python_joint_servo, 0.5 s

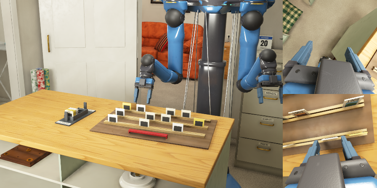R joints 20 -11 134 8 -99 -16, 417 -305 76, 43 0 -90, -1 -100 0, 62. L joints 21 -5 142 0 -109 0, 411 343 147, 45 17 -88, 36 -93 0, 94. Torso joints 698. Base. Camera 1998 205 629, -91 -30 -30, -31 95 1
right.servo_j([0.351, -0.183, 2.336, 0.147, -1.726, -0.283])
right.gripper.move(0.062)
left.servo_j([0.370, -0.081, 2.486, 0.003, -1.909, -0.003])
left.gripper.move(0.094)
torso.move(0.698)
base.move(0.000, 0.000, 0.000)

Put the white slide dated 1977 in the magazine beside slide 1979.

right.servo_j([0.351, -0.216, 2.284, 0.145, -1.642, -0.295])
